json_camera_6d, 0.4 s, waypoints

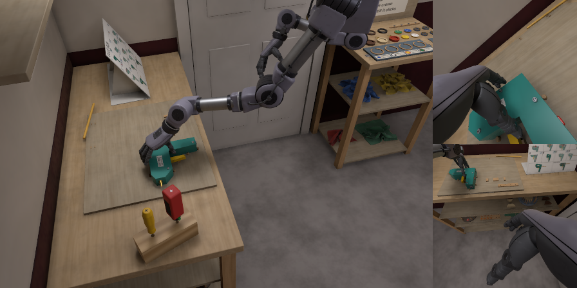R 249 -315 1498, 29 94 18, -89 20 40, 96, tips 15 -12 123, 26 105 124, 5 106 125, -16 106 122, -40 102 103. L -222 40 1337, 4 73 68, 97 -19 15, 96, tips 15 9 124, 26 -103 125, 5 -103 125, -16 -102 121, -39 -100 104. Base. Camera 1846, -4 -73 -68
{"right": {"position": [0.249, -0.315, 1.498], "rotation": [-0.340, 0.275, -0.899, -0.895, 0.199, 0.399], "gripper": 0.096, "thumb": [0.015, -0.012, 0.123], "index": [0.026, 0.105, 0.124], "middle": [0.005, 0.106, 0.125], "ring": [-0.016, 0.106, 0.122], "little": [-0.040, 0.102, 0.103]}, "left": {"position": [-0.222, 0.040, 1.337], "rotation": [-0.241, -0.654, 0.717, 0.970, -0.192, 0.151], "gripper": 0.096, "thumb": [0.015, 0.009, 0.124], "index": [0.026, -0.103, 0.125], "middle": [0.005, -0.103, 0.125], "ring": [-0.016, -0.102, 0.121], "little": [-0.039, -0.100, 0.104]}, "base": [0.000, 0.000, 0.000]}

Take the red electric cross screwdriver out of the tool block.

{"right": {"position": [0.249, -0.315, 1.498], "rotation": [-0.340, 0.275, -0.899, -0.895, 0.199, 0.399], "gripper": 0.096, "thumb": [0.015, -0.012, 0.123], "index": [0.026, 0.105, 0.124], "middle": [0.005, 0.106, 0.125], "ring": [-0.016, 0.106, 0.122], "little": [-0.040, 0.102, 0.103]}, "left": {"position": [-0.223, 0.008, 1.307], "rotation": [-0.241, -0.654, 0.717, 0.970, -0.193, 0.150], "gripper": 0.096, "thumb": [0.015, 0.009, 0.124], "index": [0.026, -0.102, 0.126], "middle": [0.005, -0.102, 0.125], "ring": [-0.016, -0.103, 0.121], "little": [-0.039, -0.099, 0.105]}, "base": [0.000, 0.000, 0.000]}
